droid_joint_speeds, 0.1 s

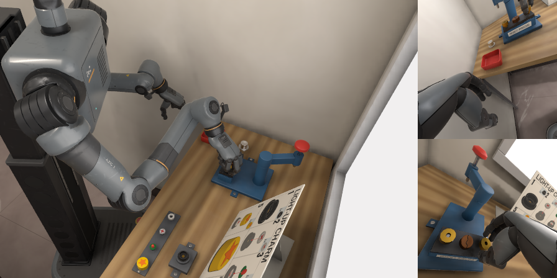R joints 28 13 -55 97 -6 -110 101, 517 -43 81, 0 0 -100, 68 -73 0, 31, tips 17 23 123, 26 71 125, 6 70 124, -13 40 66. L joints -42 12 -20 141 -7 -67 15, 314 236 44, -10 -1 -99, -99 -5 10, 40, tips 17 -18 123, 26 -75 124, 6 -75 125, -13 -40 67. Torso joints 727. Base. Camera 386 -759 932, 6 70 -71, 100 -2 6

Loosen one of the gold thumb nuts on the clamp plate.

[-0.01, 0.00, -0.01, -0.02, 0.00, 0.03, 0.01, 0.76, 0.000, 0.019, 0.000, 0.001, -0.025, 0.000, 0.000, -0.026, 0.000, 0.000, 0.000, 0.000, 0.00, 0.00, 0.00, 0.00, -0.01, 0.00, 0.00, 0.58, 0.000, 0.000, 0.000, 0.000, 0.000, 0.000, 0.000, 0.000, 0.000, 0.000, 0.000, 0.000, 0.000, 0.000, 0.000, 0.00]
